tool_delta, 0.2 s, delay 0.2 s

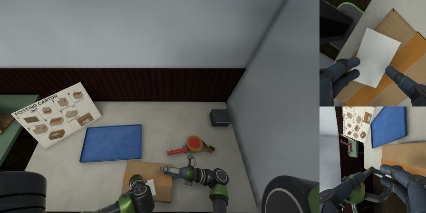R 26 762 166, -89 40 23, 43 90 7, 26, tips 0 -22 145, 12 21 147, -12 21 147. L -96 866 98, 0 100 -1, -51 1 86, 44, tips 0 31 145, 12 -30 146, -12 -30 146. Base. Head 0 55. Camera 1018, 0 82 57, 100 0 0

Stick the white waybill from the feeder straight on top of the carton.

R500500500500500500501t500500500i500500500m500501500 L501500508500500500501t500500500i500500500m500500500 B500500500 E500500
